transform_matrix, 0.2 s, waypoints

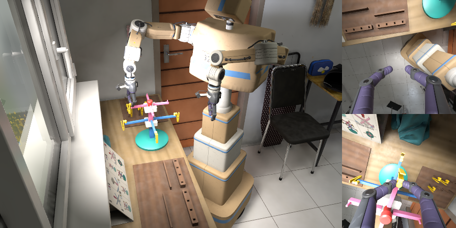R 452 -346 292, 2 -3 -100, -38 -93 2, 6, tips 0 -11 145, 0 11 146. L 356 119 350, 0 0 -100, -72 -69 0, 27, tips 0 22 146, 0 -22 147. Base. Camera 1419 688 1177, -65 -51 -57, -61 79 -1
right matrix: 0.926 -0.377 0.020 0.452 -0.376 -0.926 -0.034 -0.346 0.031 0.024 -0.999 0.292; gripper: 0.006; thumb: 0.000 -0.011 0.145; index: 0.000 0.011 0.146
left matrix: 0.695 -0.719 0.004 0.356 -0.719 -0.695 -0.005 0.119 0.006 0.000 -1.000 0.350; gripper: 0.027; thumb: 0.000 0.022 0.146; index: 0.000 -0.022 0.147
base: 0.000 0.000 0.000

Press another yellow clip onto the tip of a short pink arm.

right matrix: 0.926 -0.377 0.017 0.453 -0.376 -0.926 -0.034 -0.346 0.029 0.025 -0.999 0.287; gripper: 0.000; thumb: 0.000 0.020 0.126; index: 0.000 -0.031 0.115
left matrix: 0.695 -0.719 0.007 0.356 -0.719 -0.695 -0.007 0.119 0.010 0.000 -1.000 0.350; gripper: 0.028; index: 0.000 -0.021 0.146
